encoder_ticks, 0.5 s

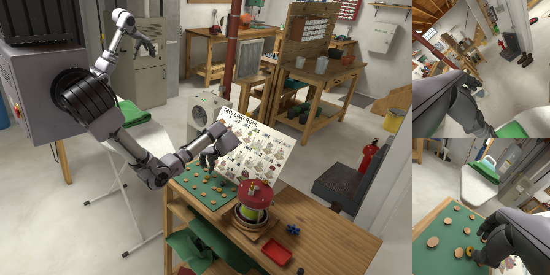R joints 25 3 84 40 -100 -72, 526 -184 60, 0 1 -100, 15 99 1, 30, tips 15 24 124, 22 69 125, 5 69 125, -11 40 66, -27 38 59. L joints 53 27 97 28 -112 3, 592 425 416, 0 0 -100, -100 0 0, 96, tips 15 12 123, 26 -105 124, 5 -106 125, -16 -106 122, -40 -102 103. Torso joints 804. Base. Camera -188 -869 805, 61 61 -51, 73 -68 7
2328,2077,3009,2503,910,1233,30,15,24,124,22,69,125,5,69,125,-11,40,66,-27,38,59,2650,2357,3149,2369,775,2086,96,15,12,123,26,-105,124,5,-106,125,-16,-106,122,-40,-102,103,804,0,0,2048

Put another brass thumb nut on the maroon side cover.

2359,2077,2895,2502,910,1096,30,15,25,125,22,69,125,5,69,125,-11,40,66,-27,37,59,2650,2357,3149,2369,775,2086,96,15,12,123,26,-105,124,5,-106,125,-16,-106,122,-40,-102,103,804,0,0,2048
